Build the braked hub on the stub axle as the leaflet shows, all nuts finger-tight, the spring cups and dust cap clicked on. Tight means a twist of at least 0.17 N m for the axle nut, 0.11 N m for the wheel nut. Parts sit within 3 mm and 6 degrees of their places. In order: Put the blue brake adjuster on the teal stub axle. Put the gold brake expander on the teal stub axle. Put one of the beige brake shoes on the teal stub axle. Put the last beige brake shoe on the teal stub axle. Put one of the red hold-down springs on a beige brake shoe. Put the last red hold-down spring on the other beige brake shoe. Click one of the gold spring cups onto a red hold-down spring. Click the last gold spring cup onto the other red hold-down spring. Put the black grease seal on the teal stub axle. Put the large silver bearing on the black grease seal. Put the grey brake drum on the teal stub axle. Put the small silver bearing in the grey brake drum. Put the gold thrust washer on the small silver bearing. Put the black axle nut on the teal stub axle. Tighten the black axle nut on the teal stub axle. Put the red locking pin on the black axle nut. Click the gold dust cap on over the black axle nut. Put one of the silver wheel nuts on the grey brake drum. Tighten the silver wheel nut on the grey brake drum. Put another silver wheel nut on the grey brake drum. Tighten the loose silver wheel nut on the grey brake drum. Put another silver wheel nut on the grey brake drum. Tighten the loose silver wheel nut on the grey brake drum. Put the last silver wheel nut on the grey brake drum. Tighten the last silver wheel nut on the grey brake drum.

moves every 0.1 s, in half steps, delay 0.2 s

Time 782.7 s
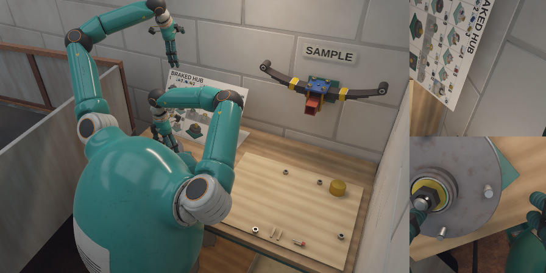C537 R457714514500600500563500422112t500434645i512563646m488563647e518638473 L475639586526587542519452586126t500586638i512415640m488414639e393608534

R532500513t500506502
R503500515t500508502
R471500518t500508502
R458500501t500505501
R465500480t500500499
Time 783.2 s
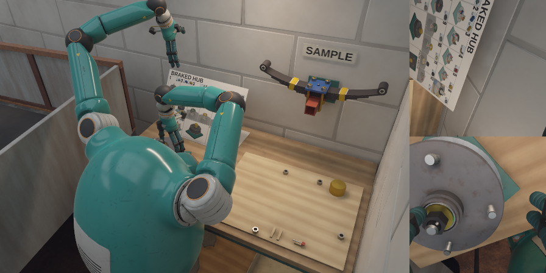C537 R461714519500600500562500422110t500436646i512563646m488563647e520640473 L476639586526587542519453586126t500586638i512415640m488414639e393608534

R489500462t500498499
R510500458
R515500481
R513500510
R519500527t500503501
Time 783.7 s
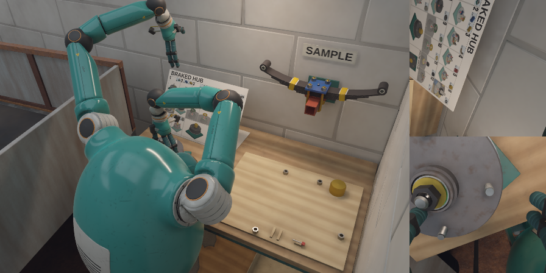C537 R457714512500600500562500422112t500434645i512563646m488563647e518638473 L475639586526587542519453586126t500586638i512415640m488414639e393608534

R528500527
R535502520t500504502
R533502512t500506502
R504500514t500508502
R471500518t500508502
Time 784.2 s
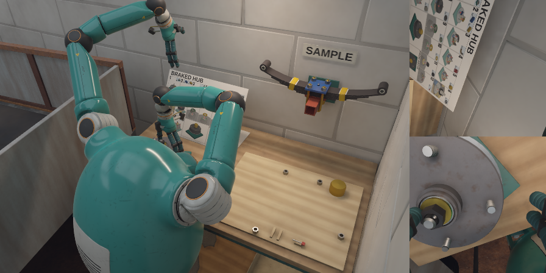C537 R462714517500600500562500422115t500431644i512563646m488563647e520639472 L475639586526587542519453586126t500586638i512415640m488414639e393608534

R458500501t500506501
R465500480t500500499
R489500462t500497499
R510500458
R515500481
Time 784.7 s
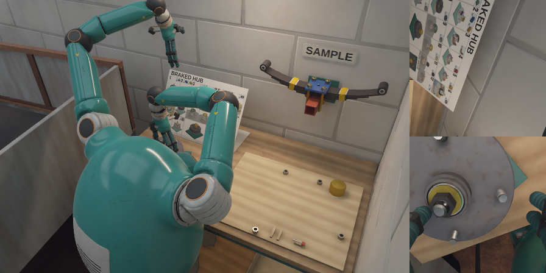C537 R455714516500600500562500422107t500439646i512563646m488563647e515640474 L475639586526587542519453586126t500586638i512415640m488414639e393608534

R512500511
R519500527
R528500527t500503501
R535500520
R533500512t500507502
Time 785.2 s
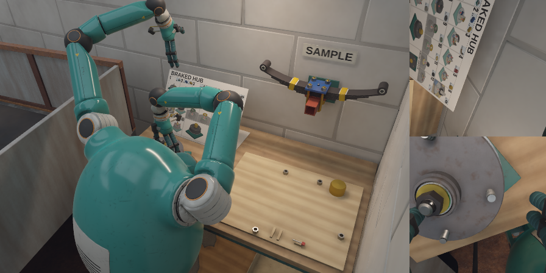C537 R458714515500600500563500422114t500432644i512563646m488563647e519639473 L475639586526587542519453586126t500586638i512415640m488414639e393608534

R504500514t500508502
R471500518t500509502
R457500503
R465500480t500500499
R489500462t500497499
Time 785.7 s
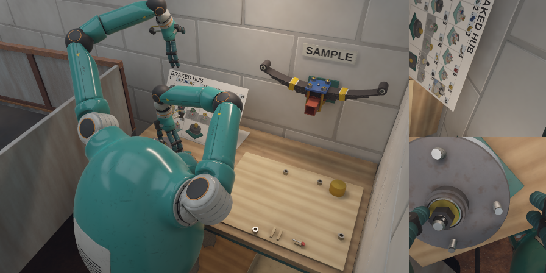C537 R459714519500600500562500422107t500439646i512563646m488563647e518640473 L475639586526587542519453586126t500586638i512415640m488414639e393608534

R510500458
R515500481
R512502511
R519500527
R528500527
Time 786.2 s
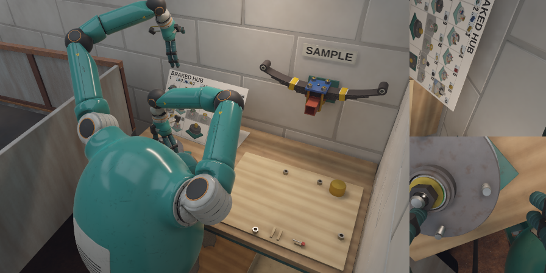C537 R457714512500600500563500422111t500435645i512563646m488563647e519638472 L475639586526587542519453586126t500586638i512415640m488414639e393608534

R537500521t500503501
R533500512t500506502
R504500514t500508502
R475500520t500508502
R473500515
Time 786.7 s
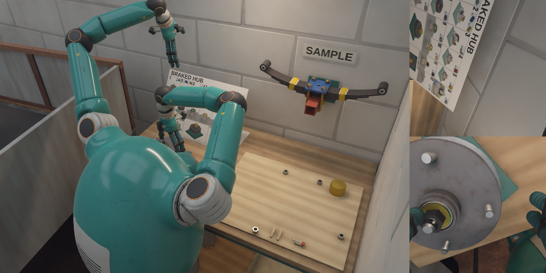C537 R463714518500600500562500422113t500433645i512563646m488563647e521640472 L475639586526587542519453586126t500586638i512415640m488414639e393608534

R489500507t500499500
hold
hold
R485500487
R472500473
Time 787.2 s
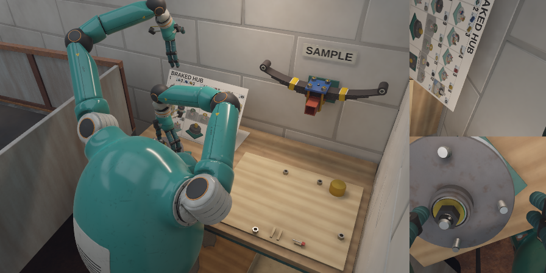C537 R459714520500600500562500422109t500437646i512563646m488563647e516641474 L475639586526587542519453586126t500586638i512415640m488414639e393608534

R487500458
R510500458
R517500482
R512502511
R517502526
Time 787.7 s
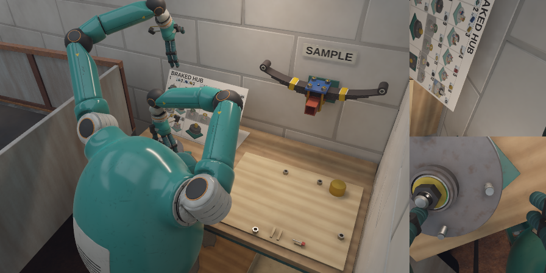C537 R457714512500600500562500422111t500435646i512563646m488563647e518638473 L475639586526587542519453586126t500586638i512415640m488414639e393608534

R528500527t500502500
R537500521
R534500513t500506501
R504500514
R471500518t500508502
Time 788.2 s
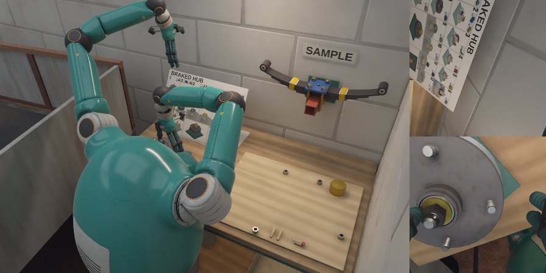C537 R462714517500600500562500422115t500431644i512563646m488563647e520640473 L475639586526587542519453586126t500586638i512415640m488414639e393608534

R458500501
R463500479t500499500
R488500461
R510500458
R517500482
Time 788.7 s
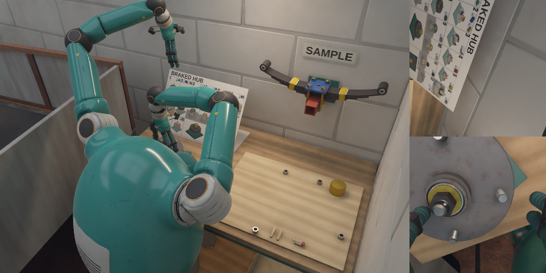C537 R455714516500600500562500422108t500438646i512563646m488563647e515640474 L475639586526587542519453586126t500586638i512415640m488414639e393608534

R512500511
R519500527
R530500528
R537500521t500504501
R532500513t500507501
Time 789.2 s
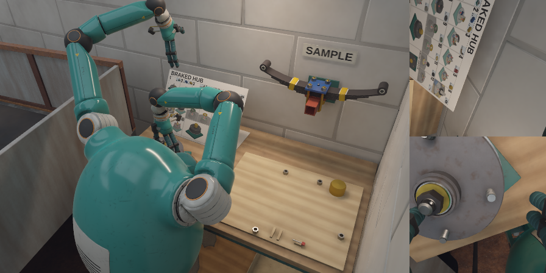C537 R458714515500600500563500422114t500432645i512563646m488563647e519639473 L475639586526587542519453586126t500586638i512415640m488414639e393608534

R504500514t500508502
R472500517t500508502
R458502501t500506501
R462502481t500501500
R487500463t500497499
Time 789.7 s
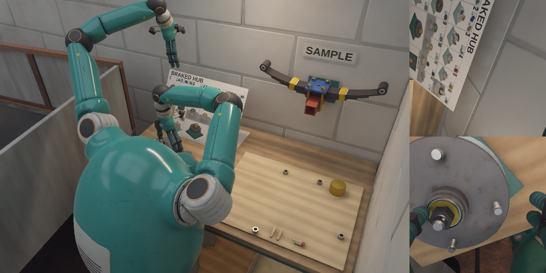C537 R459714519500600500562500422107t500438646i512563646m488563647e518641473 L475639586526587542519453586126t500586638i512415640m488414639e393608534

R510498458
R517500482
R512500511
R519500527t500502501
R528500527
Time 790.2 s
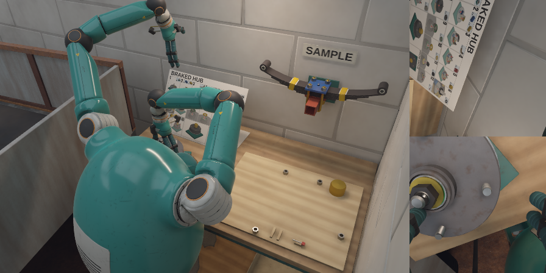C537 R457714512500600500563500422112t500434645i512563646m488563647e519639473 L475639586526587542519452586126t500586638i512415640m488414639e393608534

R535500520t500504501
R533500512t500506502
R504502514t500508502
R475502520t500508502
R473502515t500506501
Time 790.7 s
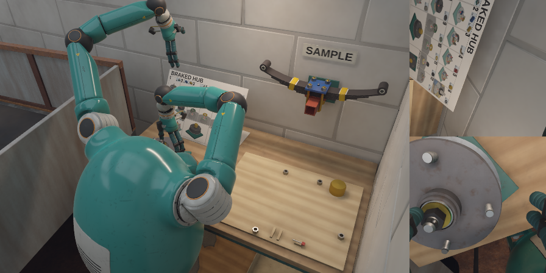C537 R463713518500600500562500422113t500432645i512563646m488563647e521640472 L475639586526587542519453586126t500586638i512415640m488414639e393608534

Rt500501500
Rt500498499
Rt500497499
hold
hold
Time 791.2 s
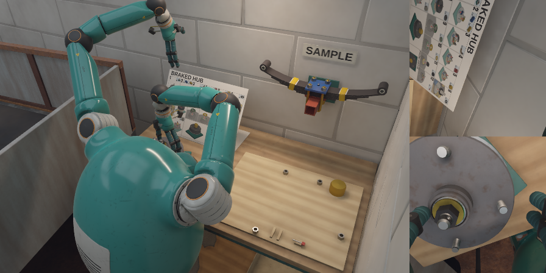C537 R459714520500600500562500422108t500438646i512563646m488563647e516641474 L475639586526587542519453586126t500586638i512415640m488414639e393608534

R491500508500492500500t500509500i500491500m500492500
R482500515500482500500t500513500i500487500m500489500
R478500515500470500500i500488500m500489500
R478500515500462500500t500506500i500488500m500489500
R479502516500456500500t500503500i500487500m500489500
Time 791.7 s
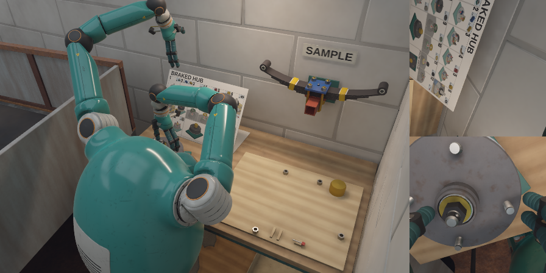C537 R457714522500600500569500428091t500446645i512553646m488555647e514642474 L475639586526587542519453586126t500586638i512415640m488414639e393608534

R481502517500452500500t500504500i500488500m500489500
R486500513500446500500t500506500i500488500m500489500
R490500506500446500500t500508500i500488500m500488500
R496500502500466500500t500509500i500488500m500488500
Rt500509500i500490500m500488500
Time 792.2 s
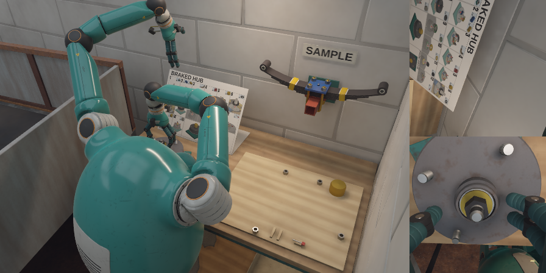C537 R452714526500600500594500465067t500453645i512536646m488539647e507646476 L475639586526587542519453586126t500586638i512415640m488414639e393608534

R500500500500498500500t500512500i500495500m500494500
Rt500512500i500497500m500494500
Rt500508500i500499500m500499500
Rt500507498i500492498m500491498
Rt500503500i500496500m500495500
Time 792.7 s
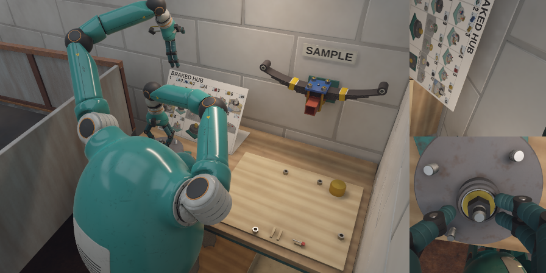C537 R451714526500600500597500475040t500469645i512526646m488526647e506646476 L475639586526587542519453586126t500586638i512415640m488414639e393608534

Rt500504500i500496500m500495500
R500500500500502500500t500503501i500497501m500496501
Rt500504500i500496500m500495500
R500500500500502500500t500504500i500496500m500495500
R500500500500502500500t500504500i500499500m500499499
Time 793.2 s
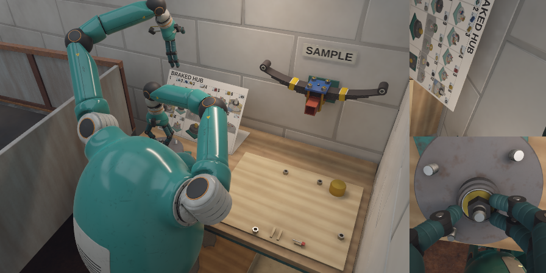C537 R451714526500600500597500474027t500475645i512520646m488519647e506646476 L475639586526587542519453586126t500586638i512415640m488414639e393608534

R500500500500502500500t500504500i500501500
R500500500500502500500t500504500
R500500500500506500500t500504500
R500500500502532501500t500502500
R500500500502562501500t500509497i500492498m500492498
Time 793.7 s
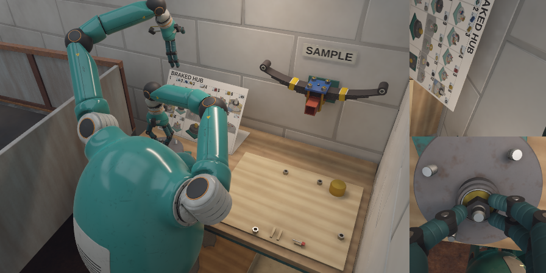C537 R451714526500600500596500472021t500481645i512519646m488519646e507646476 L475639586526587542519453586126t500586638i512415640m488414639e393608534

R502500501500578500500t500515494i500487496m500488496
R501500503500580500500t500516493i500487496m500488496
R502500501500580500500t500518492i500486495m500489496
R503500502500578500500t500521490i500483494m500487495
R502500501500550500500t500523488i500482492m500486494
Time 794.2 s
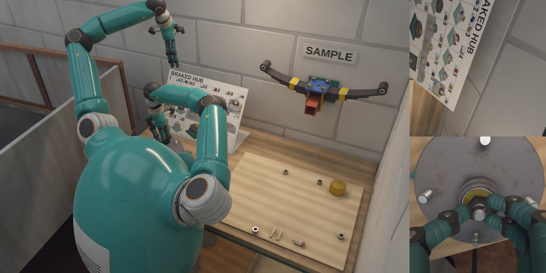C537 R451714526500600500563500422015t500483645i512517646m488514645e506645476 L475639586526587542519453586126t500586638i512415640m488414639e393608534

R502500501501520498500t500525486i500480491m500484493
Rt500528484i500477489m500482491
R503498499500500500500t500528484m500481491
Rt500523488i500481492m500485493
R503498499500498500500t500509496i500493497m500494498
R502498501t500499500i500501500m500501500
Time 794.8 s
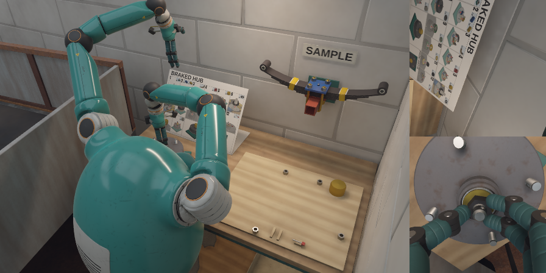C537 R451714526500600500536500407014t500484644i512517646m488513645e505643476 L475639586526587542519453586126t500586638i512415640m488414639e393608534

R502498501500498500500t500498500i500502500m500502500
R502498501500494500500t500497500i500503500m500503500
R502500501500468500500t500497500i500504500m500504500
R500500500500444500500t500495500i500505500m500508501
R498500499500456500500m500509501
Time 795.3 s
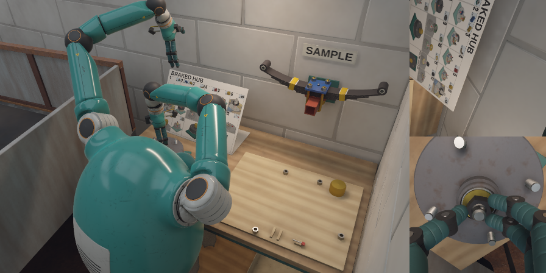C537 R451714526500600500538500408020t500481645i512519646m488516645e505643476 L475639586526587542519453586126t500586638i512415640m488414639e393608534

R500500500500482500500t500496500m500508501
Rt500498501m500503501
R500500500
Rt500502500i500498500m500497500
Rt500505500i500496501m500495500
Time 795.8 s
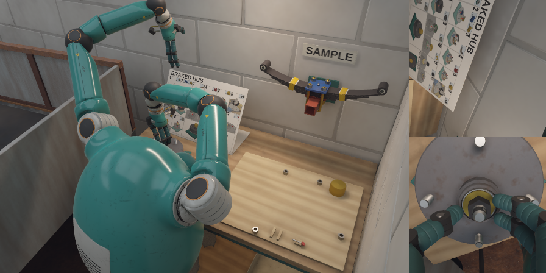C537 R451714526500600500563500422033t500475645i512524646m488525647e506644476 L475639586526587542519453586126t500586638i512415640m488414639e393608534

R500500500500502500500t500505500m500495500
Rt500504500i500496500m500495500
R500500500500502500500t500505500i500494500m500495500
R500500500500504500500t500505500i500494500m500495500
Rt500505500i500499500m500495500
Rt500505498i500495498m500496498
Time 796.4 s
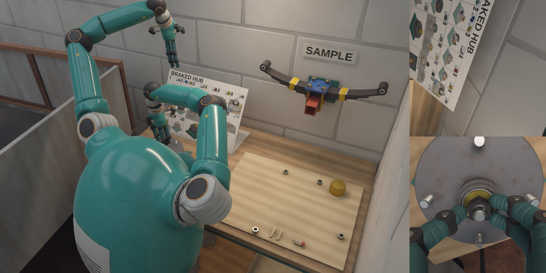C537 R451714526500600500562500421021t500481645i512520647m488519647e506644476 L475639586526587542519453586126t500586638i512415640m488414639e393608534

R500502500500504500500t500517492i500485494m500487495
R500502500500528500500t500523488i500480491m500482492e497490498
R500500500500552500500i500481492
R500500500500544500500t500524488i500479492m500483493
Rt500526486i500477490m500481492
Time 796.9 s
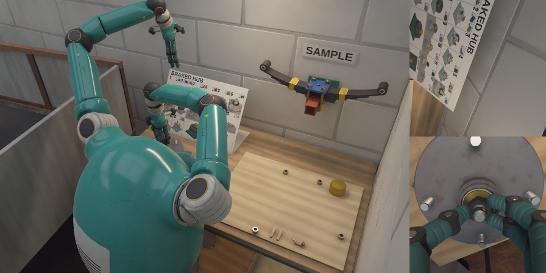C537 R451714526500600500554500416015t500484645i512517646m488515646e506643476 L475639586526587542519453586126t500586638i512415640m488414639e393608534

Rt500529484i500474489m500479491
Rt500530483i500473488m500478490
Rt500525487i500478491m500482493
Rt500510496i500491497m500493498
R501498498t500499500i500501500m500501500
R501498498500498500500t500498500i500502500m500502500
R500500500500492500500t500498500i500503500m500503500
R500500500500460500500t500497500i500504500m500504500
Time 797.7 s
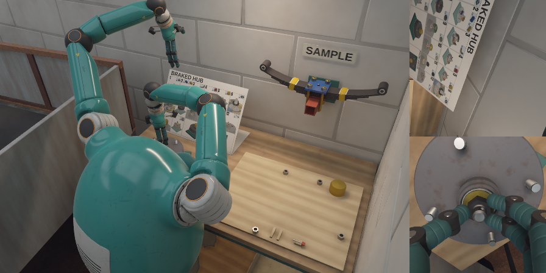C537 R451714526500600500537500407017t500483645i512518647m488515646e505642476 L475639586526587542519453586126t500586638i512415640m488414639e393608534

R500500500500422500500t500494500i500506500m500508500
R500500500500404500500t500494500i500504500m500508500
R498500499500398500500i500502500m500505500
R499500497500398500500
R501500498500402500500
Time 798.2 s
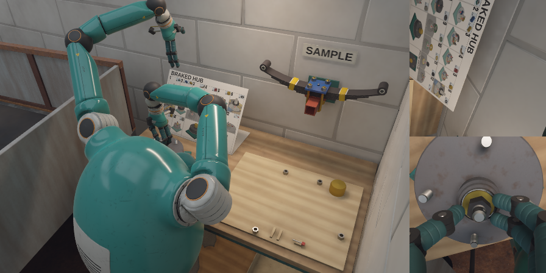C537 R451714526500600500576500436030t500476645i512524647m488523646e506644476 L475639586526587542519453586126t500586638i512415640m488414639e393608534

R500500500500436500500
hold
hold
R502500501500500500500
hold
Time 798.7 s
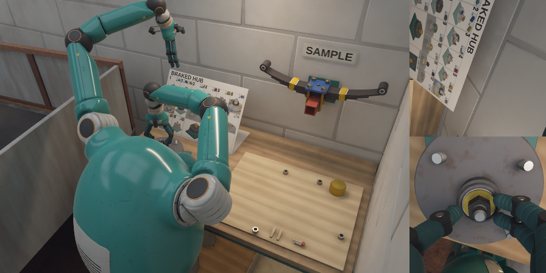C537 R451714526500600500600500497033t500475645i512524647m488525646e507646476 L475639586526587542519453586126t500586638i512415640m488414639e393608534

hold
R500500500500502500500t500503500i500496500m500498500
Rt500504500i500495500m500496500
R500500500500502500500t500504500i500495500
R500500500500502500500t500504501i500495500m500496501
R500500500500502500500t500504501i500495500m500496501
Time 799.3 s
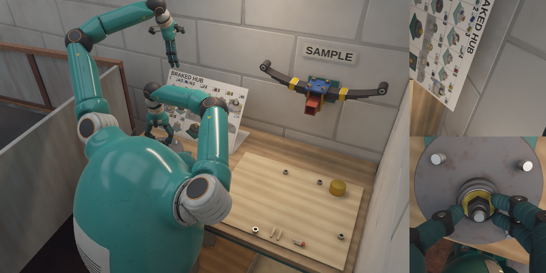C537 R451714526500600500600500496027t500477645i512521647m488522646e507647476 L475639586526587542519453586126t500586638i512415640m488414639e393608534

R500500500500502500500t500505500i500495500m500496500
R498500499500502500500t500506500i500500499m500494500
R498500499500510500500t500501500m500494500
R500500500500544500500t500507497i500493498m500495498
R499500502500578500500t500518491i500482494m500487494
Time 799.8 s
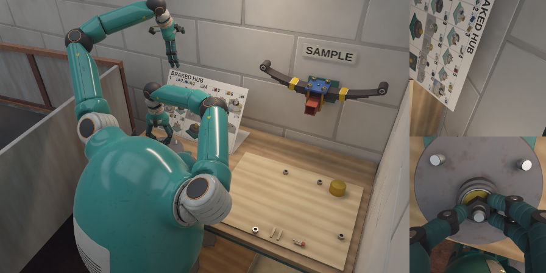C537 R451714526500600500600500493019t500482646i512519647m488518647e507646476 L475639586526587542519453586126t500586638i512415640m488414639e393608534

R501500503500596500500t500525487i500478492m500484492
R501500503500600500500t500526486i500477491m500484493
R502498504500602500500t500529484i500475489m500482492
R503498502500594500500t500531482i500473488m500480491
R502498501503560499500
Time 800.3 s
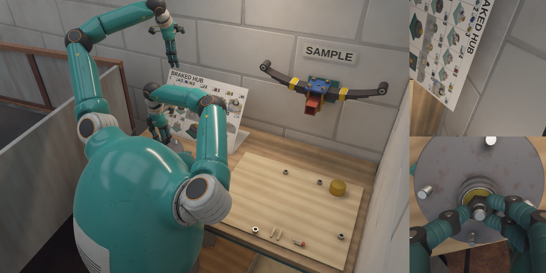C537 R451714526500600500567500426014t500484645i512517646m488513645e506645476 L475639586526587542519453586126t500586638i512415640m488414639e393608534

R503498499m500481491
R503498499500506500500
hold
hold
R503498499500518500500
